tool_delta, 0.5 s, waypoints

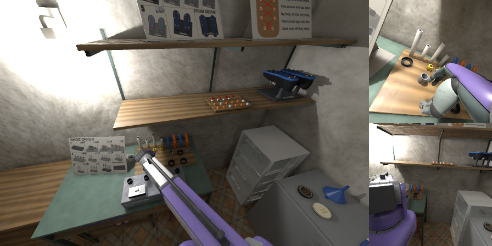R -282 800 586, -14 99 1, 11 1 99, 48, tips 15 16 122, 24 79 123, 6 79 123, -9 32 79, -18 32 70. Base. Camera 922, 0 60 80, 100 0 0

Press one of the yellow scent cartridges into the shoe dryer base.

R500660551493507536501t500500500i500500500m500500500r500500499l500500501 B500500500
